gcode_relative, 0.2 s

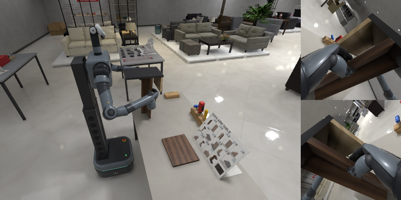R 465 -81 1072, -30 95 3, 95 30 -13, 13, tips 13 34 123, 25 62 124, 6 65 124, -14 65 121. L 457 94 1073, -27 -96 4, -95 27 14, 14, tips 14 -35 123, 25 -63 124, 6 -66 125, -14 -66 121. Base. Camera 195 -1303 1799, 18 81 -56, 97 -22 -1

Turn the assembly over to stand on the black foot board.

T1 G91 G1 X16.5 Y0.2 Z-4.2 A0.0 B8.1 C0.0 S0.0
T2 G91 G1 X16.6 Y0.0 Z-5.0 A-0.3 B8.2 C-0.1 S0.0
